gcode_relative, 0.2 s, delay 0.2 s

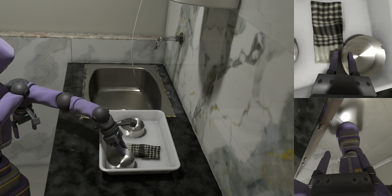R 273 48 936, 0 0 -100, 0 -100 0, 68. L 602 257 892, 48 23 -85, 43 -90 0, 24. Camera 1216 -509 1702, -49 72 -50, 80 60 8

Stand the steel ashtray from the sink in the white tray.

T2 G91 G1 X-18.7 Y-6.4 Z32.4
